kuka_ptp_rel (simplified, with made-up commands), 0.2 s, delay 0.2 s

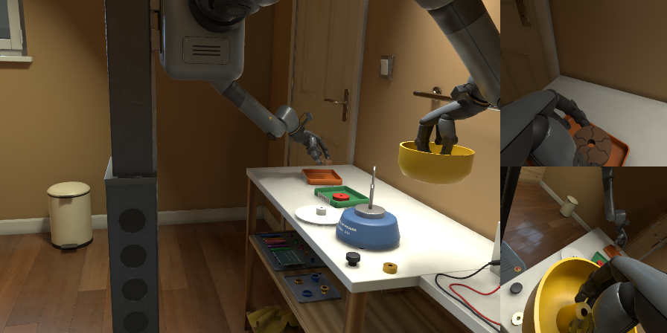R joints 86 73 -122 81 -21 58 63, 522 -262 1031, 1 0 -100, -20 98 0, 21, tips 17 27 124, 25 64 125, 6 65 125, -14 42 56. L joints 8 62 -46 74 8 -12 120, 569 463 846, 34 -43 -83, -70 -71 7, 31, tips 17 -14 124, 26 -79 125, 6 -45 64, -14 -43 56. Torso joints 802. Base. Camera -82 -1092 1248, 23 94 -25, 97 -22 3

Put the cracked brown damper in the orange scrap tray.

R: PTP_REL {A1 0.00, A2 -0.01, A3 0.00, A4 0.05, A5 -0.02, A6 -0.06, A7 0.02}
R: GRIP(6.8)
L: PTP_REL {A1 0.25, A2 -1.79, A3 0.62, A4 -2.42, A5 -0.38, A6 0.27, A7 0.08}
L: GRIP(15.9)
